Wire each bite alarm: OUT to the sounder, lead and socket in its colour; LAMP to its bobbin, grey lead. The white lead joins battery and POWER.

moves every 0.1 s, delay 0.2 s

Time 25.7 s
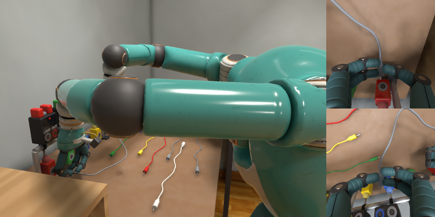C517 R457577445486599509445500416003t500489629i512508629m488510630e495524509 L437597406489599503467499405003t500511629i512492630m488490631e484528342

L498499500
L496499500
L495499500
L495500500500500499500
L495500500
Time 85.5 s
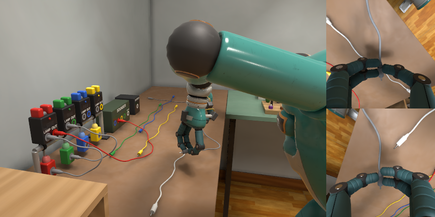C517 R535588480495599515406500467003t500489629i512508630m488509631e570525539 L519590425487599494538499407003t500511629i512491629m488490631e513508359

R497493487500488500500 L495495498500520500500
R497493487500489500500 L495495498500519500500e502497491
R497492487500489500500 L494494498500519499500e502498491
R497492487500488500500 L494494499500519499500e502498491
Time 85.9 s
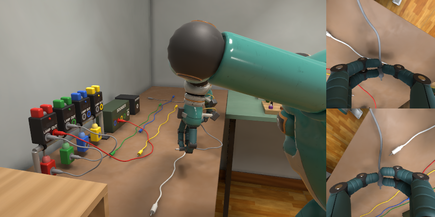C517 R533585475493599514412500452003t500489629i512508630m488509631e566524536 L517588424486599498509499400003t500511629i512491629m488490631e513509355

R497493487500488500500 L495495498500519499500e502499492
R497492487500488500500 L495495498500520500500
R497491487500488500500 L494494498500520500500
R497492487500489500500 L494495498500519500500
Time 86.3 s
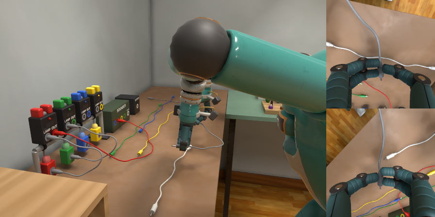C517 R532582469491599512422500437003t500489629i512508630m488509631e563522532 L514585423488599501481499402003t500511629i512491629m488490631e514508351

R497493489500490500500 L495495498500518500500
R498496493500493500500 L497497499500512500500
hold
hold
